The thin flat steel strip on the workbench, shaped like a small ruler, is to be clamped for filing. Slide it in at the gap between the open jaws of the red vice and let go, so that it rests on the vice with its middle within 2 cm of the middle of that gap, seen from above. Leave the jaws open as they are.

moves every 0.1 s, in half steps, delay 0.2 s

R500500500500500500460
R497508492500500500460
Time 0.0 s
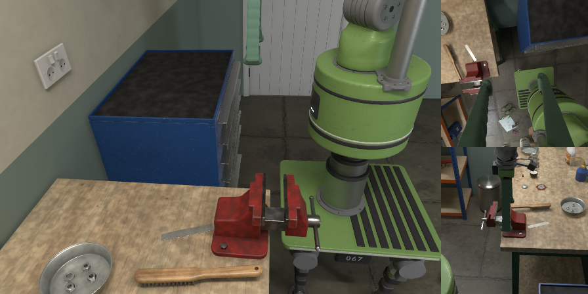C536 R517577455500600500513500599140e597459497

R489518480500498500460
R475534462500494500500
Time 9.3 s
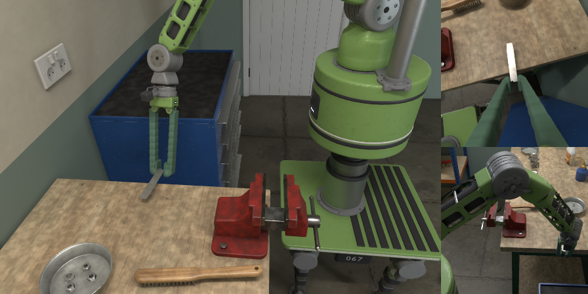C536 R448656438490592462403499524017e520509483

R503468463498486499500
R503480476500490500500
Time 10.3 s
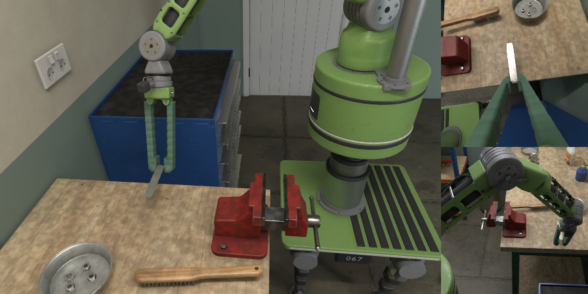C536 R454648430494592462401499513017e524504480

R604498511
R610498511
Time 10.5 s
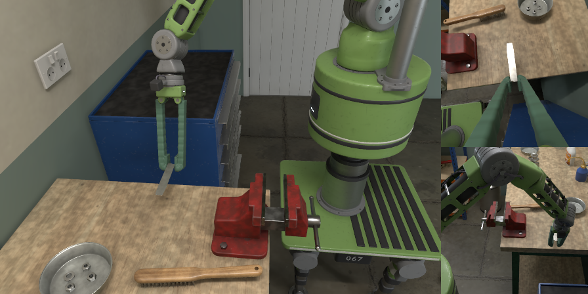C536 R463648431494592461401499514017e528498480

R610500511
R610500508
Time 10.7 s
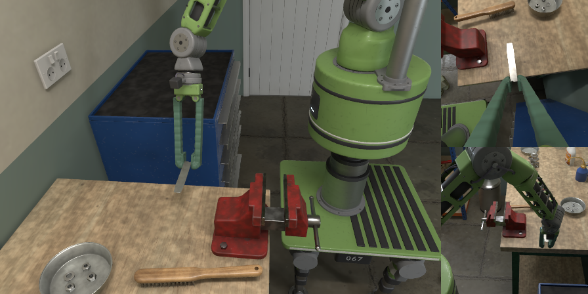C536 R473648432493592461401499514017e531495480

R611500501
R610500495
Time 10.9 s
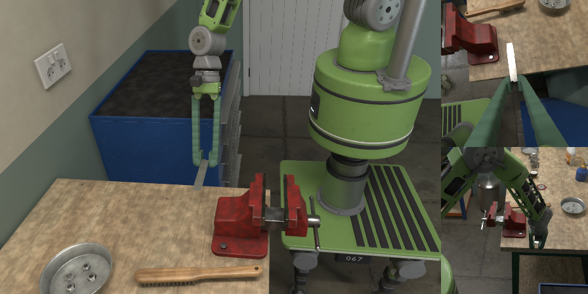C536 R488648434493592461401499514017e538488480

R611500491
R610502490
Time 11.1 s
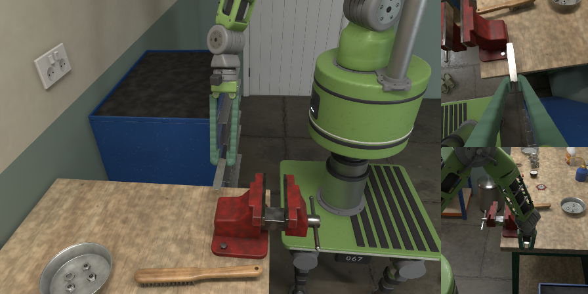C536 R497648433493592462401499514017e541486480

R608502485
R599502480
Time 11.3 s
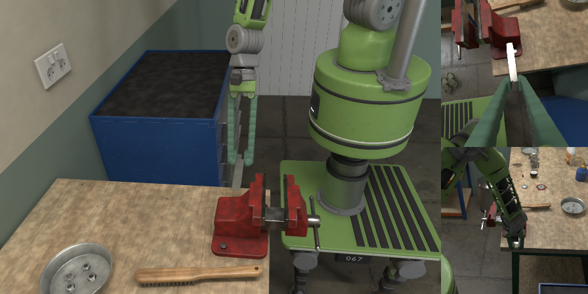C536 R510648432494592462401499514017e546482478

R568502461
R531504440
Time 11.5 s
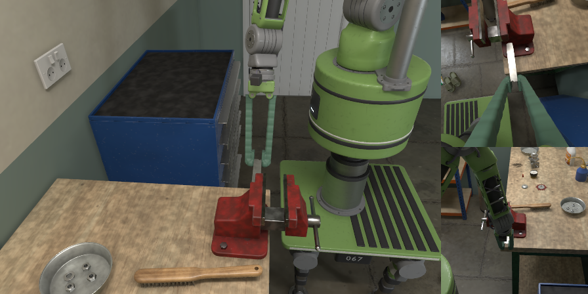C536 R521648430494592462401499514017e550480475

R504506429
R491504426
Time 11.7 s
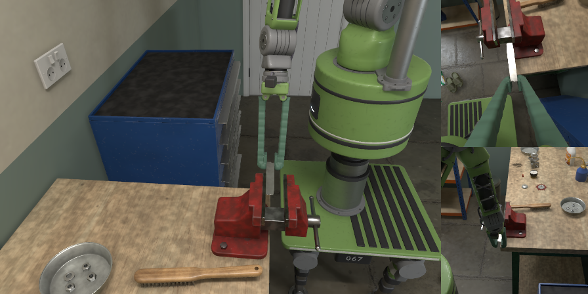C536 R528648423494592462401499514017e555479469

R488500431
R487500439497500500500
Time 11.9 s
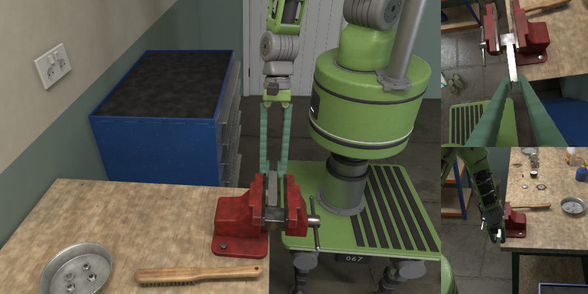C536 R527649417495593462401500513017e555480466

R489502448
R492504461
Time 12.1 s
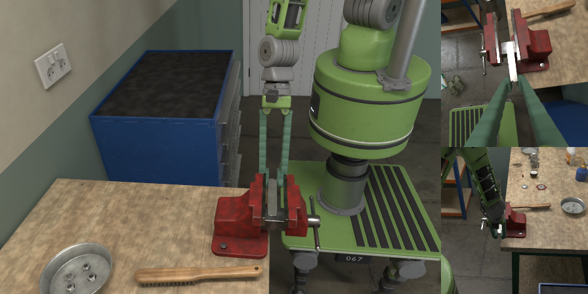C536 R526649410495592462401500513017e556481462

R494504468
R495504472
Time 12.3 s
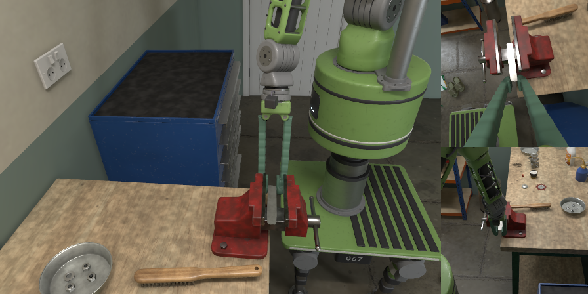C536 R525649404495592462401500513017e556483459

R496502483
hold
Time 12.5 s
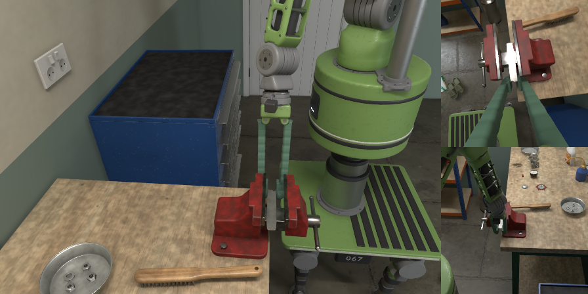C536 R525650401495592462401500513017e556484457

R500500500
hold
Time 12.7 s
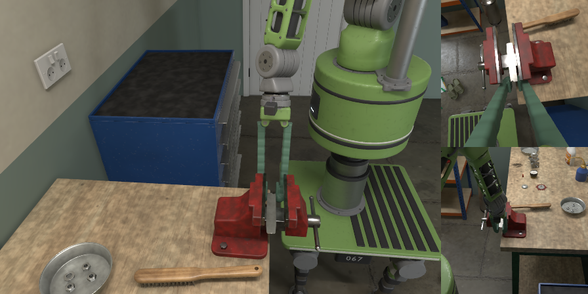C536 R524650400495592461401500513017e556485456

R500500500500500500518
hold
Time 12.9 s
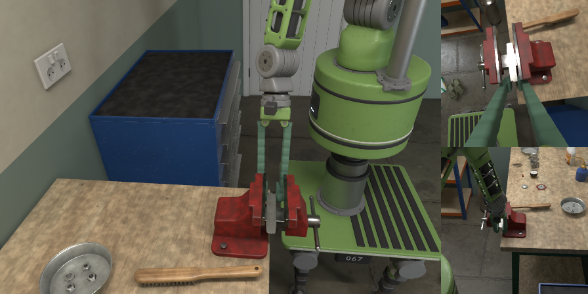C536 R524650400495592461401500513017e556485456

hold
hold
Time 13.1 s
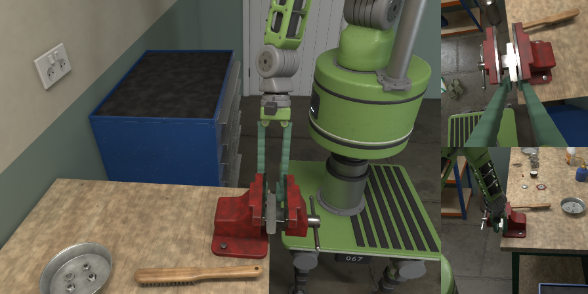C536 R524650400495592461401500513017e556485456

hold
hold
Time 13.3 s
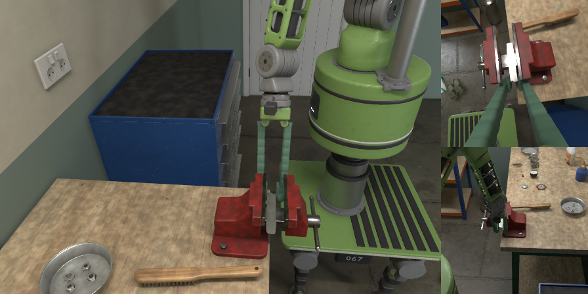C536 R524650400495592461401500513021e556485456

hold
hold
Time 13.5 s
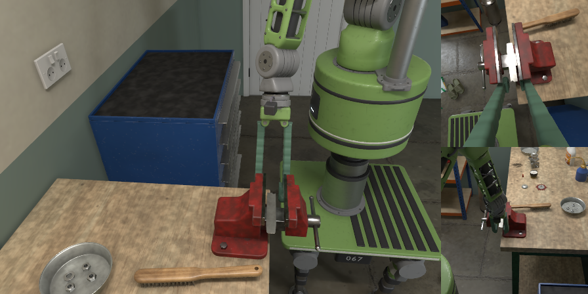C536 R524650400495592461401500513035e556485456

R500500503
R502498513
R503492527
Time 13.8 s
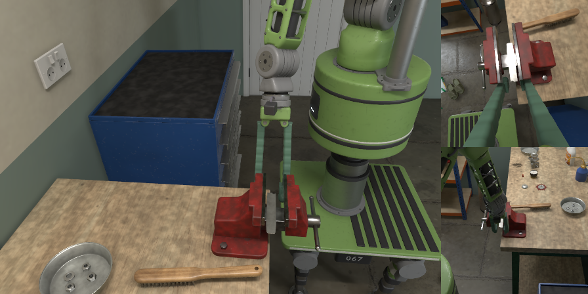C536 R524650400495592461401500513035e556485456

R504482538
R506474542503500500500
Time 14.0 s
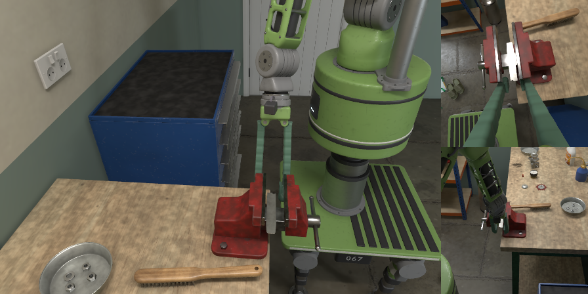C536 R525650401495592461401500513035e556484457

R505464534507500498500
R506458521510500498500
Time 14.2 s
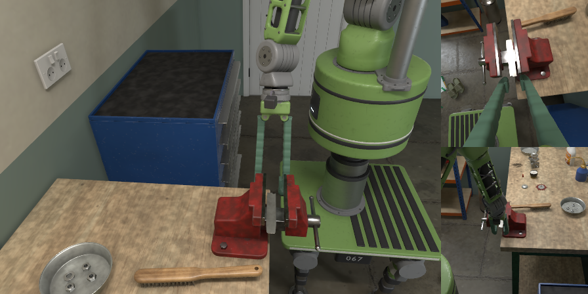C536 R525647406495592461401500513035e557481462

R502454515511500499500
R504450514510500498500
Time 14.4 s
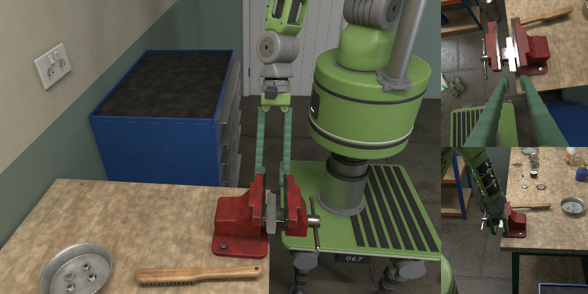C536 R526643410495593464401500513035e561477465

R504448514510500498500
R501452514511500499500
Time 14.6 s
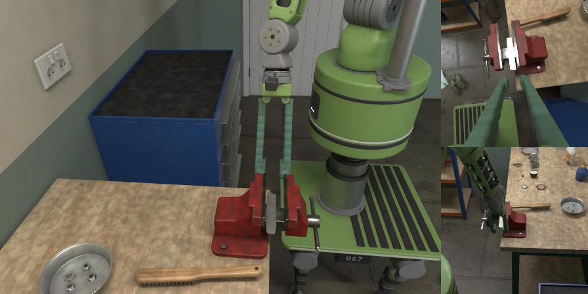C536 R526637411495594467401500513035e566473468

R499462513510500498500
R501476508507500498500
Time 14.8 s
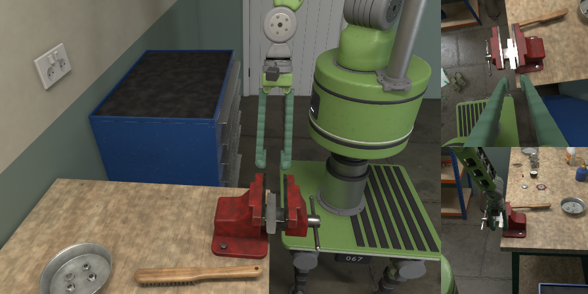C536 R526631413496595470401500513035e570470471

hold
hold
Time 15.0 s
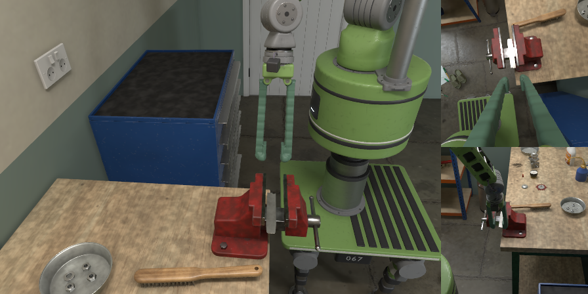C536 R526628414496596473401500513035e572470472

R500500500
hold
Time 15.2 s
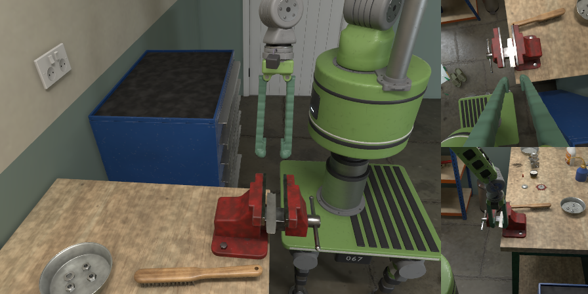C536 R526627414496597474401500513035e572469473

R500500500
hold
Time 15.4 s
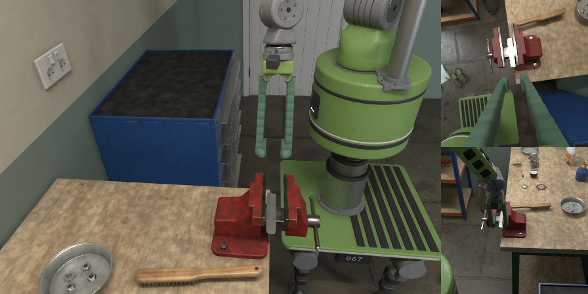C536 R526627414496597474401500513035e572469473

hold
hold
